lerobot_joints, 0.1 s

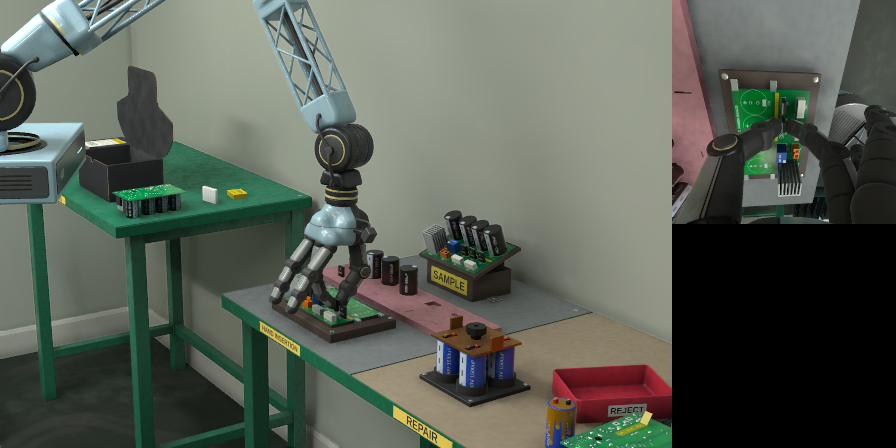R joints -12 51 -26 108 35 32 115, 665 -103 60, -6 -4 -100, -88 -47 7, 1, tips 0 -14 176, 30 110 169, 0 10 178, -30 109 169. Torso joints 593. Base. Camera 537 -2034 748, 6 96 -27, 100 -7 0
{"j1.pos": -12.0, "j2.pos": 51.3, "j3.pos": -26.3, "j4.pos": 107.9, "j5.pos": 34.8, "j6.pos": 32.1, "j7.pos": 115.2, "grip.pos": 1, "thumb_x.pos": 0.0, "thumb_y.pos": -14.2, "thumb_z.pos": 175.6, "index_x.pos": 30.3, "index_y.pos": 109.5, "index_z.pos": 168.7, "middle_x.pos": 0.0, "middle_y.pos": 10.3, "middle_z.pos": 178.2, "ring_x.pos": -30.3, "ring_y.pos": 108.8, "ring_z.pos": 169.0, "t1.pos": 592.6, "forward.pos": 0.0, "left.pos": 0.0, "turn_left.pos": 0.0}

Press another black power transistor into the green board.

{"j1.pos": -12.0, "j2.pos": 51.3, "j3.pos": -26.3, "j4.pos": 107.9, "j5.pos": 34.8, "j6.pos": 32.1, "j7.pos": 115.2, "grip.pos": 0, "thumb_x.pos": 0.0, "thumb_y.pos": -3.7, "thumb_z.pos": 171.6, "index_x.pos": 30.3, "index_y.pos": 108.8, "index_z.pos": 168.9, "middle_x.pos": 0.0, "middle_y.pos": -5.2, "middle_z.pos": 171.2, "ring_x.pos": -30.3, "ring_y.pos": 107.1, "ring_z.pos": 169.6, "t1.pos": 592.6, "forward.pos": 0.0, "left.pos": 0.0, "turn_left.pos": 0.0}
